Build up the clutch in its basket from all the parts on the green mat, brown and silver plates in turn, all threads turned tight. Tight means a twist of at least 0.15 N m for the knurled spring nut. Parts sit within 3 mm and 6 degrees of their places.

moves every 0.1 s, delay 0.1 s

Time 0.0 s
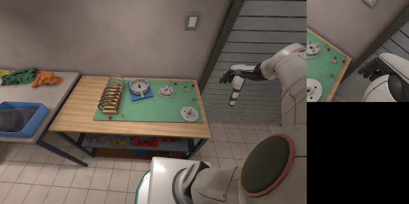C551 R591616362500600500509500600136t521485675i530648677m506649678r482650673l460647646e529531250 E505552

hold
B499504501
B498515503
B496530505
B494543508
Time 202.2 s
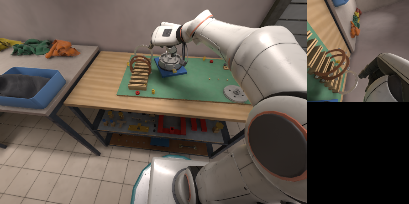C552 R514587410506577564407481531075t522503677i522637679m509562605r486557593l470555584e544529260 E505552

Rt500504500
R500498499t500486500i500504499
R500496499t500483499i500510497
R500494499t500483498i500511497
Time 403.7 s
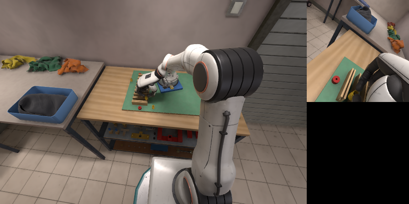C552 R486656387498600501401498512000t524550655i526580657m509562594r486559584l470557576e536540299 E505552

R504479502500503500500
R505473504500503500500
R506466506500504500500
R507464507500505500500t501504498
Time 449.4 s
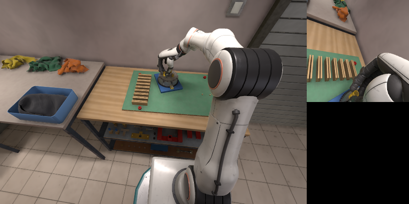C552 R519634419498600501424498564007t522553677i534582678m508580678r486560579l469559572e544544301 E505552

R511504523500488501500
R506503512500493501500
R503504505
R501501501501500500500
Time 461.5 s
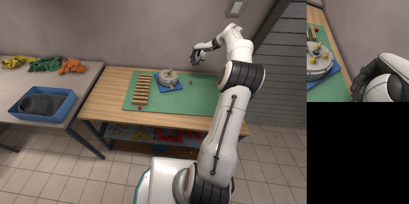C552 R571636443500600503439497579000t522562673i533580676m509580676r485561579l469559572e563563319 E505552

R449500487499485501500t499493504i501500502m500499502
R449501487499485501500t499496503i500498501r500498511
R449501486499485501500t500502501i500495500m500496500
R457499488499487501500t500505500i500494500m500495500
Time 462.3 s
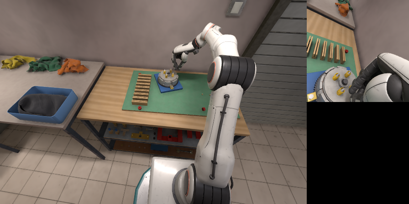C552 R543636436499600503419498558000t521559677i534575678m509575678r486557594l470555585e554559318 E505552

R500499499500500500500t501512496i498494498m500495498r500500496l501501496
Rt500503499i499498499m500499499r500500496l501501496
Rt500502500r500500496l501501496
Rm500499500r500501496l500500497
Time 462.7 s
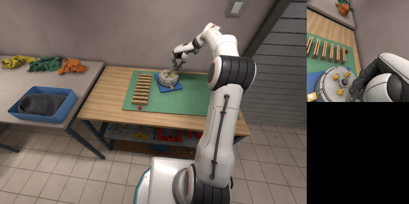C552 R543636436499600503419498558000t521561676i533574678m509575677r486557588l470557579e554559318 E505552

Ri500499499m500499500l500500498
R500497499t500497500i500503500m500504500r500500501l500500501
R500494499t500487500i501512501m500511500r500498504l500500504
R501490499t500482500i500513501m500514500r500497505l500500505
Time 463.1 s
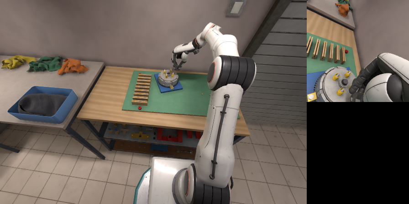C552 R543635436499600503419498558002t521557677i534579678m509580677r486557588l470557579e554559318 E505552

R501488499t500485500i500512500m500511500r500500503
R500486499r500500503l500500502
R500487499r500501502l500499502
R500490499r500501502
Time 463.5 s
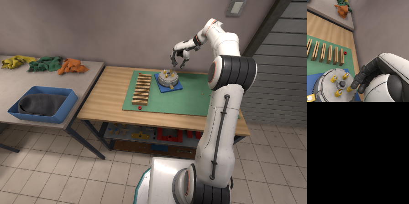C552 R543630436499600503419498558027t521542676i534591678m509591677r486556592l469556583e554558317 E505552

R500494499r500501502l501499501
R500497499
hold
hold
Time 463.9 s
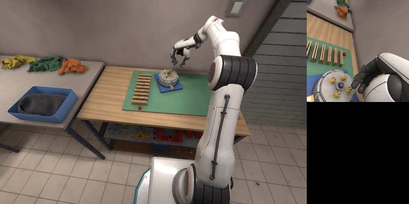C552 R543628436499600503419498558028t521542676i534591678m509591677r486557594l470555585e554558317 E505552

hold
hold
hold
hold
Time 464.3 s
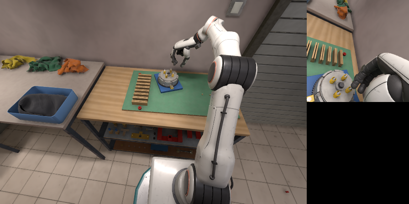C552 R543629436499600503419498558028t521542677i534591678m509591677r486557594l470555585e554558317 E505552

hold
hold
hold
hold
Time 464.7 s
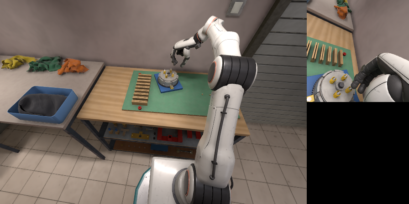C552 R543629436499600503419498558028t521542677i534591678m509591677r486557594l470555585e554558317 E505552

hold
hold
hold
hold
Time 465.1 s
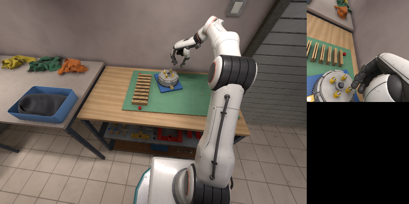C552 R543629436499600503419498558028t521542677i534591678m509591677r486557594l470555585e554558317 E505552

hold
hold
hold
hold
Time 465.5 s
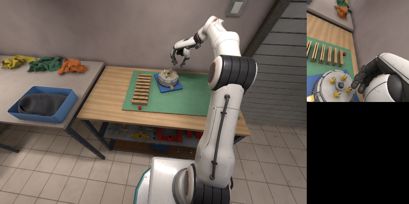C552 R543629436499600503419498558028t521542677i534591678m509591677r486557594l470555585e554558317 E505552

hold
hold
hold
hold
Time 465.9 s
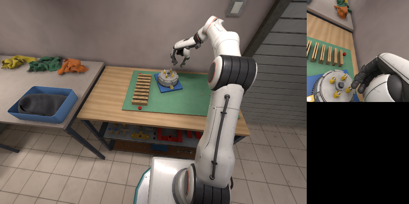C552 R543629436499600503419498558028t521542677i534591678m509591677r486557594l470555585e554558317 E505552

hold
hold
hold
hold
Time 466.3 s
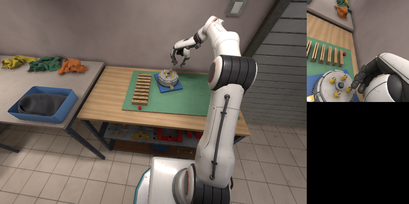C552 R543629436499600503419498558028t521542677i534591678m509591677r486557594l470555585e554558317 E505552

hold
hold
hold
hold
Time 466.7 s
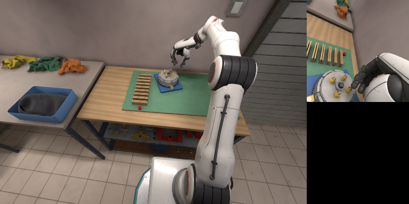C552 R543629436499600503419498558028t521542677i534591678m509591677r486557594l470555585e554558317 E505552

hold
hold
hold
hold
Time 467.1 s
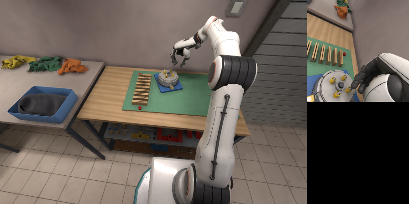C552 R543629436499600503419498558028t521542677i534591678m509591677r486557594l470555585e554558317 E505552

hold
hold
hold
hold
